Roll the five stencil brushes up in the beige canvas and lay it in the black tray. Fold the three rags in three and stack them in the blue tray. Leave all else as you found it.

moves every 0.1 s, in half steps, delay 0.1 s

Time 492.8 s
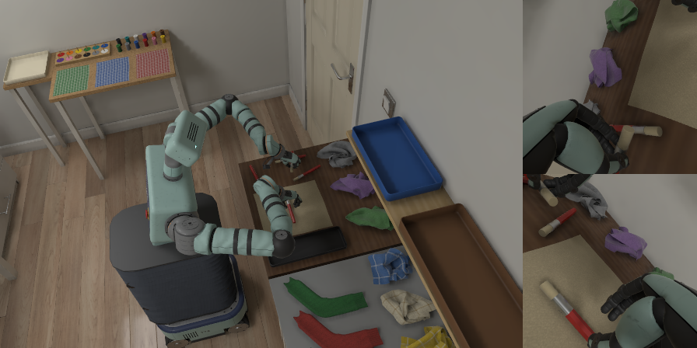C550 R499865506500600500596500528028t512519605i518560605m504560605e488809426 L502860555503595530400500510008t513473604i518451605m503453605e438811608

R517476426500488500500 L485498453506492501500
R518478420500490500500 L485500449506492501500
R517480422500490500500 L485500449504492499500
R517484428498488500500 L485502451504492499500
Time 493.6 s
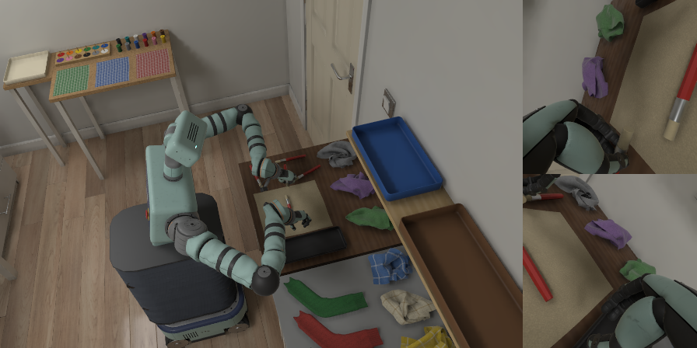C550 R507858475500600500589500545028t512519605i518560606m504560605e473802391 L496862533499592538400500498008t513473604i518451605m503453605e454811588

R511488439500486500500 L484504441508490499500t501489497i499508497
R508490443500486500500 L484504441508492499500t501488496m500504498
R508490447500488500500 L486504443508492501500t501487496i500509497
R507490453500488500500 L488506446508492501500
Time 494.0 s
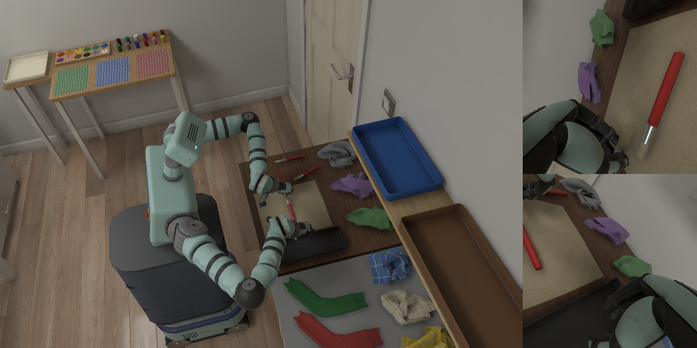C550 R509857463500600500585500553028t512519605i518560606m504560605e465798383 L493864522496590544400500491008t513473604i517451605m503454605e459808575

R506492458498486500500 L491506452508492501500
R505494464498486500500 L496506457508492501500i499509496
R502492472500492500500 L500506462504494501500
R501492476500496500500 L501506466
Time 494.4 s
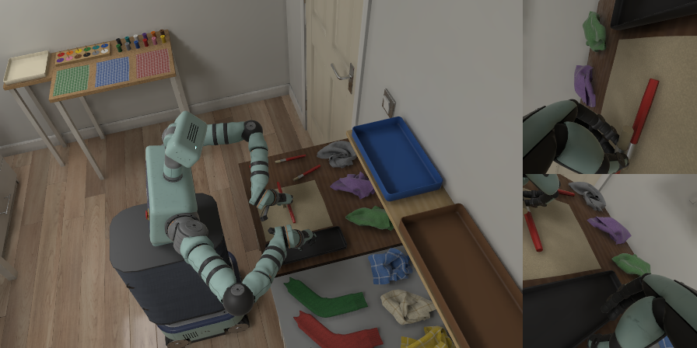C550 R510856454501600500579500561028t512519605i518560606m504560605e457794377 L492866511492587549401500485008t513473604i518452605m503454605e463805559

R499492478500496500500 L500508470t501490497i499507497m501503499
R499494482500496500500 L500508472t501492498i500506498
R498494484 L500508474e500524474
R498494486500496500500 L502510474e499526476
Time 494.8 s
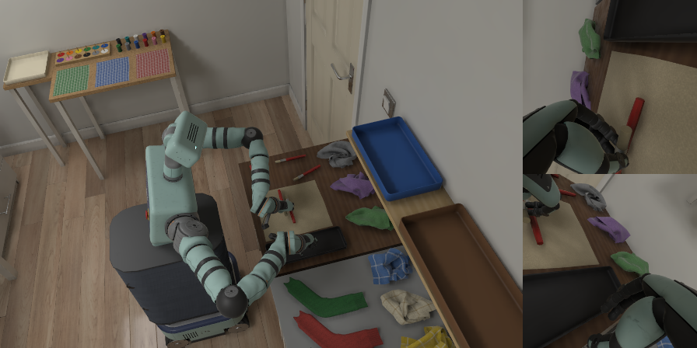C550 R511855449501600500577500564028t512519605i518560606m504560605e453792375 L493868504492587549401500484008t513473604i518451605m504453605e463807551

R499494490 L501510476e497522477
R497494493500498500500 L501508482
R496496497498498500500 L499504490
hold
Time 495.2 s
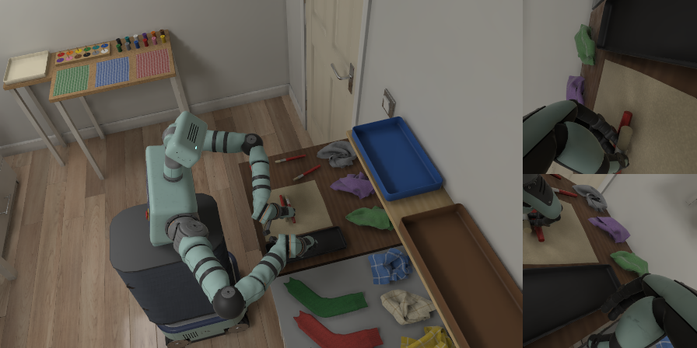C550 R511855446500600500576500565028t512519605i518560606m504560605e451791374 L494871499492587549401500484008t513473604i518451605m504453605e463811546

hold
hold
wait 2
R495496503 L497496506
hold
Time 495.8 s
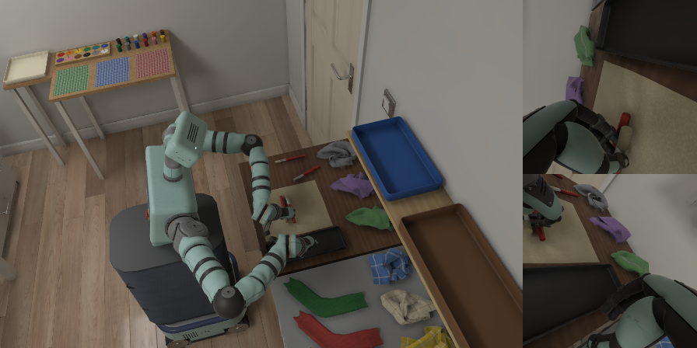C550 R511855447500600500576500565028t512519605i518560606m504560605e451791374 L494871500492587549401500485008t513473604i518451605m504453605e463811546

hold
hold
L496500501
L496506501
L496508501500498500500
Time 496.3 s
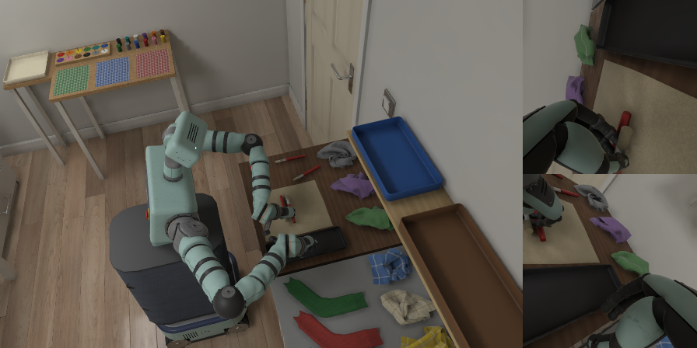C550 R511855447500600500576500565028t512519605i518560606m504560605e451791374 L494871500492587549401500484008t513473604i518451605m504453605e463811546

L496506501
L496506499498498498500
L496506499
L498502502
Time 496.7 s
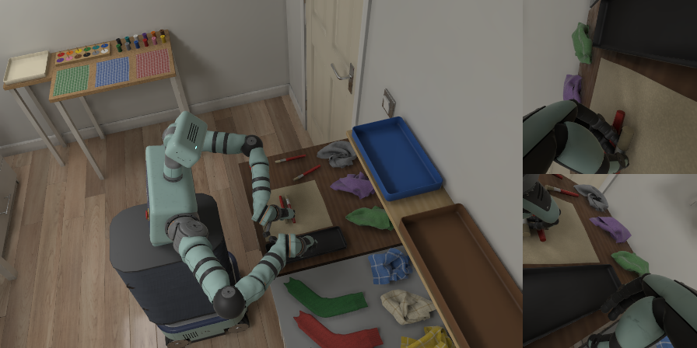C550 R511855447500600500576500565028t512519605i518560606m504560605e451791374 L493874500492587548401501483008t513473605i518451605m504453605e462813545

Lt502491497i499506498
L498498502
hold
hold
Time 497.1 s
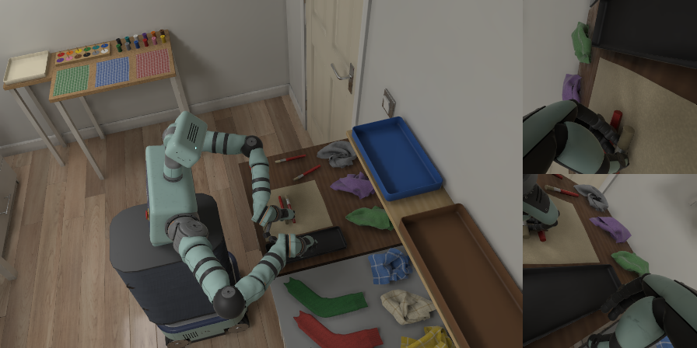C550 R511855447500600500576500565028t512519605i518560606m504560605e451791374 L493874500492587548401501483008t513473604i518451605m504453605e462813545

hold
Lt501496499i500503499m500501499
Lt499500500i500501500m500499500
L496496501t500501500i500499500
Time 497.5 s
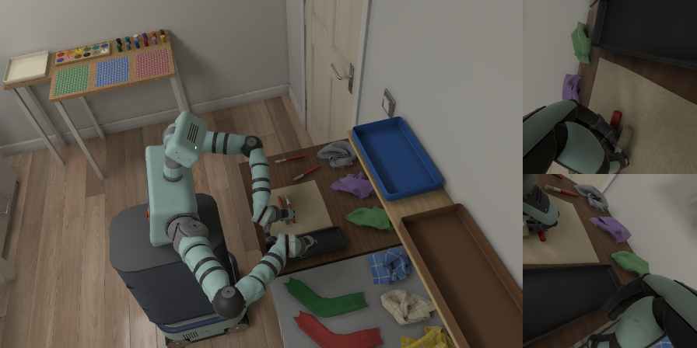C550 R511855447500600500576500565028t512519605i518560606m504560605e451791374 L493874500492587548401501483009t513473604i518451605m504453605e462813545

Lt500502500i500498500m500498500
Lt500502500i500498500m500497500
Lt500503500i500497500m500497500
Lt500502500i500496500m500494500
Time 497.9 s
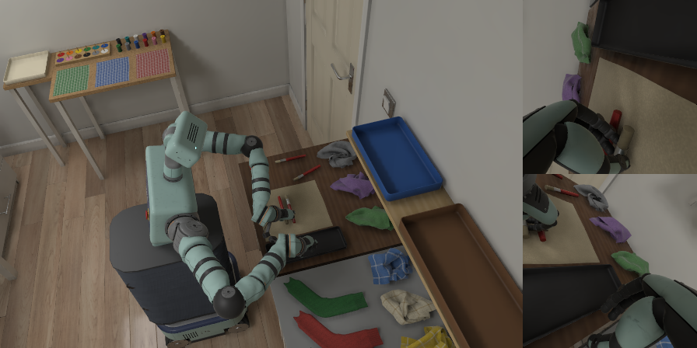C550 R511855447500600500576500565028t512519605i518560606m504560605e451791374 L493874500492587548401501483013t513475604i518449605m504452605e462813545

Lt500501500
hold
Lt500499500m500498501
hold
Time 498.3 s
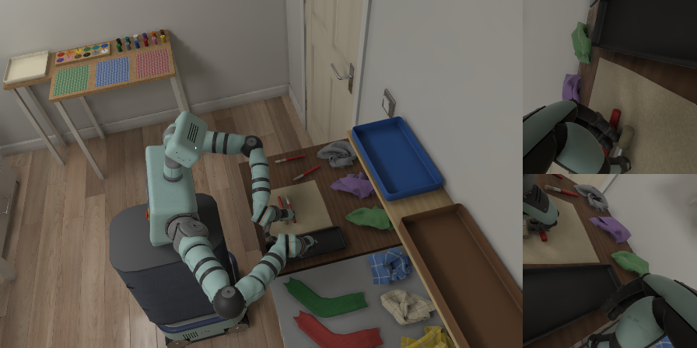C550 R511855447500600500576500565028t512519605i518560606m504560605e451791374 L493874500492587548401501483019t513477604i518445605m504446605e462813545

hold
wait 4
L496488497498498500500
L495478493496498499500
L495476493496500499500
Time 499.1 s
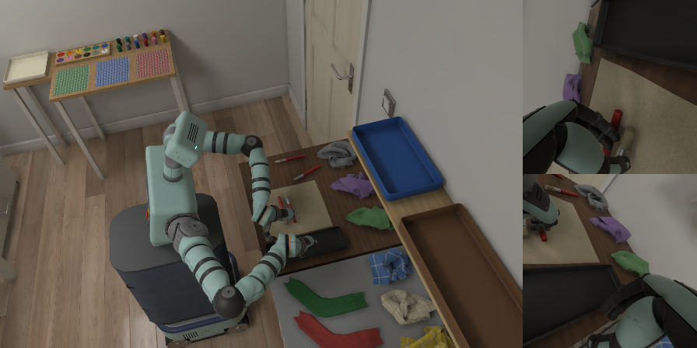C550 R511855447500600500576500565028t512519605i518560606m504560605e451791374 L493872499492588547402501482019t513476604i518445605m504445606e462811545

L496476497496500499500
L498478500494500499500
L498478502494502499500t500503500i500497500m500498500
L499480510492514501500t500506500i500494500m500494500
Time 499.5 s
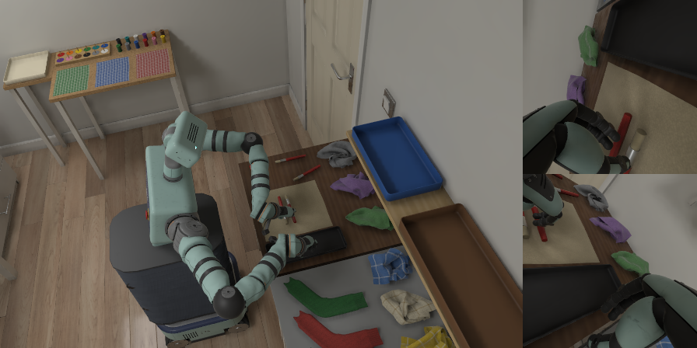C550 R511855447500600500576500565028t512519605i518560606m504560605e451791374 L493869498493590544402500483019t513476604i518445605m504445606e463809546

L501480522490524503500i500495500e499524564
L505478537488528502500
L511478550488530500500
L513478563488530500500
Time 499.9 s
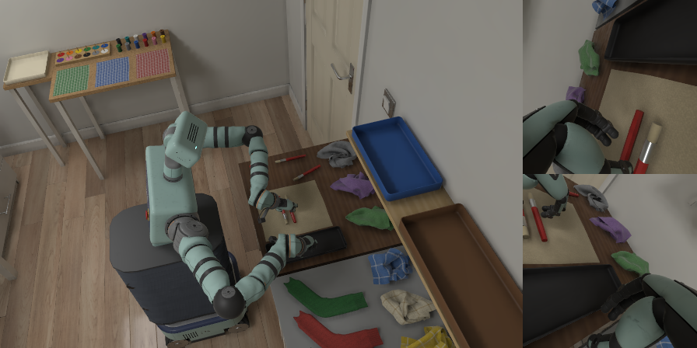C550 R511855447500600500576500565028t512519605i518560606m504560605e451791374 L495864505500593536400499504030t513482604i518440605m504439606e462813564

L514480569488530500500
L518484571488530502500
L520486574488530502500
L520488572488530502500
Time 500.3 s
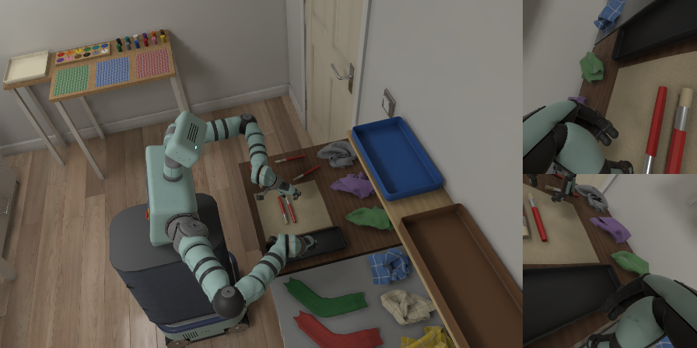C550 R511855447500600500576500565028t512519605i518560606m504560605e451791374 L499861520506596526404499527030t513482604i518440605m504439606e453817587

L520490568488530502500
L521494562490528503500
L522498558492528503500
L524502560493530505500
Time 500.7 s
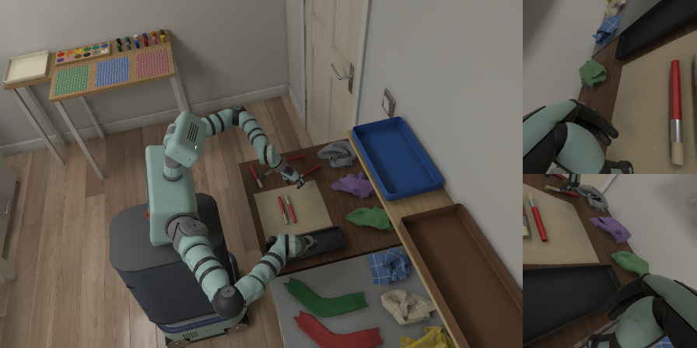C550 R511855447500600500576500565028t512519605i518560606m504560605e451791374 L504860532508598517411500545030t513482604i518440605m504439606e445819599

L524502560493530507500
L526502560493528507500
L528504559493528505500
L526506554493530505500
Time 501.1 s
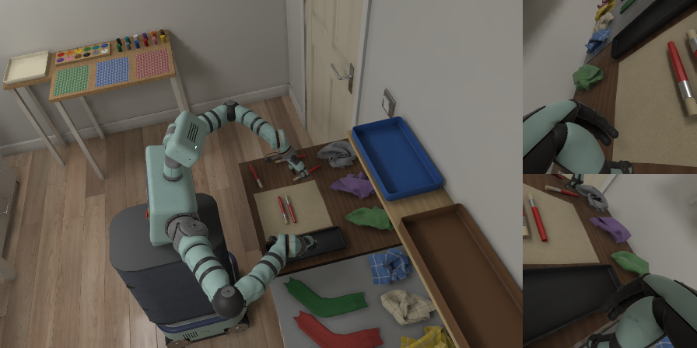C550 R511855447500600500576500565028t512519605i518560606m504560605e451791374 L510861545506599510423498563030t513482604i518440605m504439606e438819607

L523506550493530505500
L520506541493530505500
L517508533493528505500
L514510526495520503500
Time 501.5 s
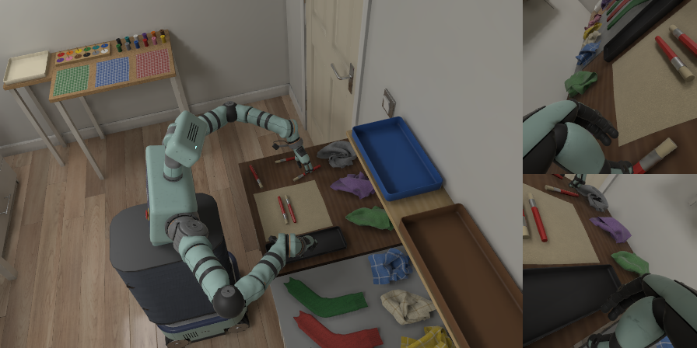C550 R511855447500600500576500565028t512519605i518560606m504560605e451791374 L516863555503600503439500579030t513482604i518440605m504439606e437821608

L513512522498510502500
L512514518500506502500
L506516513499504504500
L503510507500502502500
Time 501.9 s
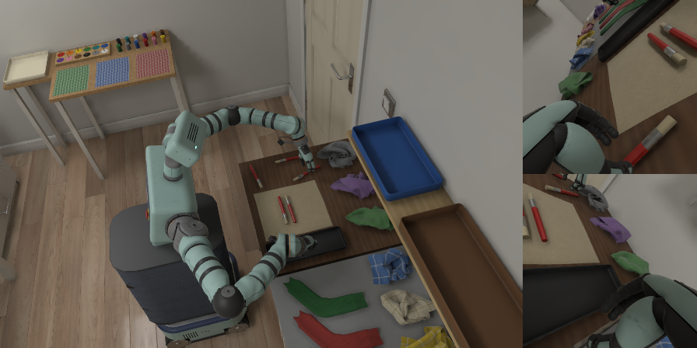C550 R511855447500600499576500565028t512519605i518560606m504560605e451791374 L519867560500600500446500584030t513482604i518440605m504439606e439824604

hold
hold
L496496499
L496498499
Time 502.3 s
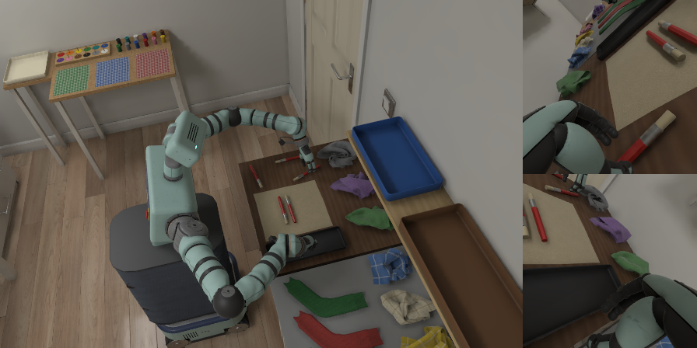C550 R511855447500600500576500565028t512519605i518560606m504560605e451791374 L519868560500600501446500584030t513482604i518440605m504439606e439824604

L496510497
L497520495498500500500
L499520496
L498516498
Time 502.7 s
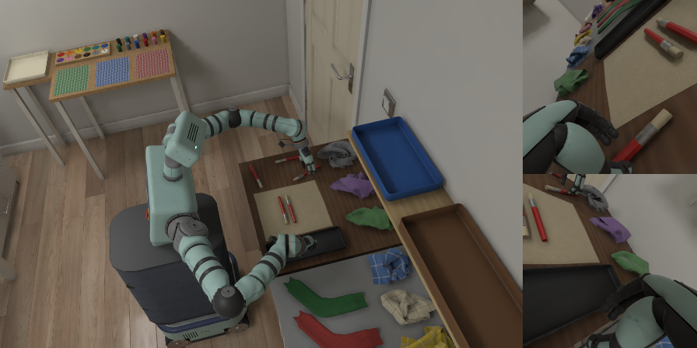C550 R511855447500600499576500565028t512519605i518560606m504560605e451791374 L519872559500600500446500584030t513482604i518440605m504439606e439826603

L496512499
L496510499
L498506500
L498504500
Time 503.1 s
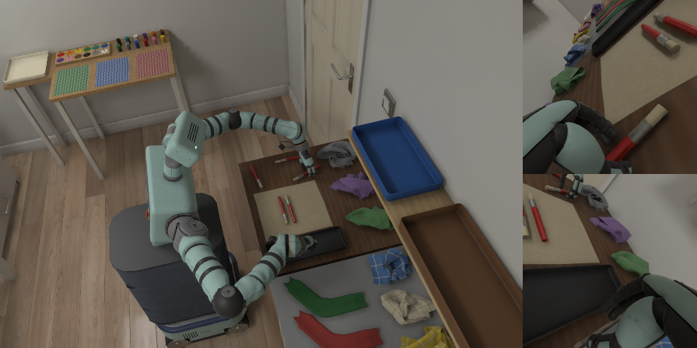C550 R511855447500600500576500565028t512519605i518560606m504560605e451791374 L519875559500600500446500584030t513482604i518440605m504439606e439828603

hold
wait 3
Lt500495500i500505500m500506500
hold
Lt500495500i500506500
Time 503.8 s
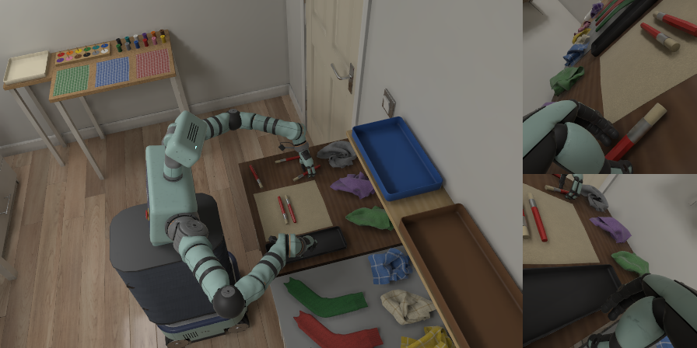C550 R511855447500600500576500565028t512519605i518560606m504560605e451791374 L519875559500600500446500584026t513480604i518442606m504441606e439828603

Lt500496500i500506500m500506500
Lt500496500i500506500m500506500
Lt500496500i500506500m500506500
Lt500496500i500506500m500506500
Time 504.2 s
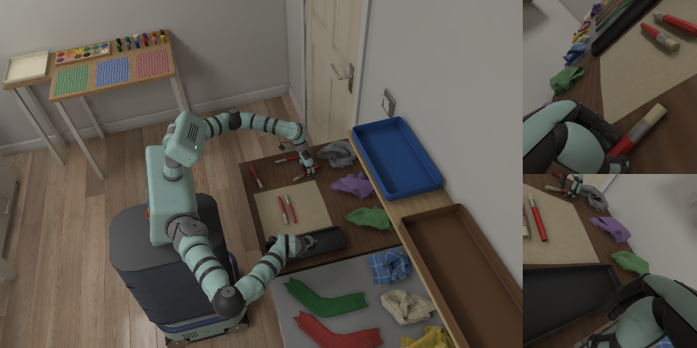C550 R511855447500600500576500565028t512519605i518560606m504560605e451791374 L519875559500600500446500584014t513475604i518448606m504449606e439828603

Lt500496500i500507500m500506500
Lt500499499i500505499m500502499
Lt500494498i499504498m500502498
Lt501487496i499506497m500503498
